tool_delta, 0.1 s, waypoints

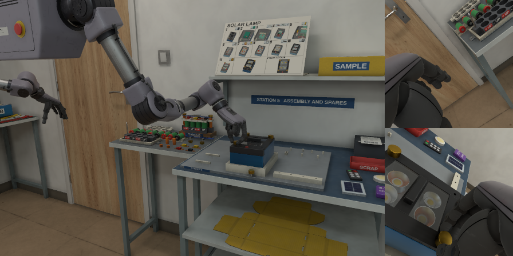R 164 323 1113, 0 100 1, 84 1 -55, 14, tips 14 32 124, 22 62 125, 5 60 125, -12 43 56, -28 40 51. L -691 273 1409, 0 100 0, -48 0 -88, 96, tips 15 12 123, 26 -105 124, 5 -106 125, -16 -106 122, -40 -102 103. Base. Camera 451, -1 23 97, 100 3 0

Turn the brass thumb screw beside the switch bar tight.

R502500500499499557501t501500500i500501500m500500501r500499500l501499502 L501500500500500500500t500500500 B500500500
